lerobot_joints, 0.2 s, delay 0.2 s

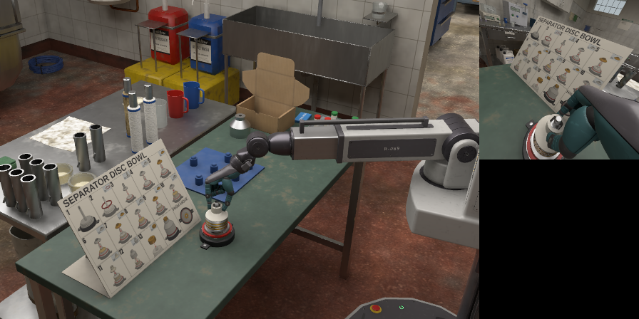R joints -24 88 112 12 -48 14, 681 346 115, -7 34 -94, 98 21 0, 11, tips 15 23 122, 15 66 123, 7 32 70, -7 29 64, -17 31 57. Torso joints 678. Base. Camera 96 1568 1077, 33 -80 -51, -92 -39 1
{"j1.pos": -23.9, "j2.pos": 88.1, "j3.pos": 112.1, "j4.pos": 11.6, "j5.pos": -48.1, "j6.pos": 14.0, "grip.pos": 12, "thumb_x.pos": 15.1, "thumb_y.pos": 22.8, "thumb_z.pos": 121.9, "index_x.pos": 15.2, "index_y.pos": 66.2, "index_z.pos": 122.7, "middle_x.pos": 7.1, "middle_y.pos": 32.5, "middle_z.pos": 70.3, "ring_x.pos": -7.5, "ring_y.pos": 28.8, "ring_z.pos": 64.3, "little_x.pos": -16.8, "little_y.pos": 31.0, "little_z.pos": 56.7, "t1.pos": 677.8, "forward.pos": 0.0, "left.pos": 0.0, "turn_left.pos": 0.0}

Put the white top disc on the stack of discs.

{"j1.pos": -23.8, "j2.pos": 87.8, "j3.pos": 112.3, "j4.pos": 11.7, "j5.pos": -47.8, "j6.pos": 13.8, "grip.pos": 0, "thumb_x.pos": 15.2, "thumb_y.pos": 29.8, "thumb_z.pos": 120.9, "index_x.pos": 16.2, "index_y.pos": 59.2, "index_z.pos": 121.7, "middle_x.pos": 7.0, "middle_y.pos": 32.3, "middle_z.pos": 70.3, "ring_x.pos": -7.7, "ring_y.pos": 29.1, "ring_z.pos": 63.2, "little_x.pos": -16.3, "little_y.pos": 30.9, "little_z.pos": 57.8, "t1.pos": 677.8, "forward.pos": 0.0, "left.pos": 0.0, "turn_left.pos": 0.0}
